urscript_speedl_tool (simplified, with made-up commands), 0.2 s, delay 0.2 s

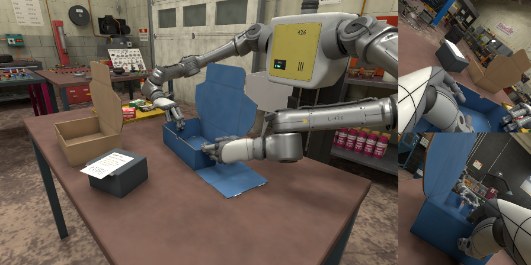R -87 336 862, 29 89 -35, 46 -45 -76, 9, tips 19 51 132, 26 76 135, 7 76 134, -11 47 61. L 42 306 665, -50 21 84, 84 -10 53, 14, tips 16 -30 122, 17 -72 124, 6 -47 80, -11 -43 71. Base. Camera 383, 0 38 93, 100 -1 0

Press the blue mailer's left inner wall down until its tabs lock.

right: speedl(in_tool([0.002, -0.004, 0.006, 0.00, 0.00, 0.00]), a=5)
right: rq_move(254)
right: set_thumb([0.021, 0.006, -0.003])
right: set_index([0.000, 0.000, 0.000])
right: set_middle([0.000, -0.005, -0.001])
right: set_ring([0.000, 0.000, 0.000])
left: speedl(in_tool([0.000, 0.000, 0.000, 0.00, 0.00, 0.00]), a=5)
left: rq_move(219)
left: set_thumb([0.000, 0.000, 0.000])
left: set_index([0.000, 0.000, 0.000])
left: set_middle([0.000, 0.000, 0.000])
left: set_ring([0.000, 0.000, 0.000])
set_base([0.000, 0.000, 0.00])
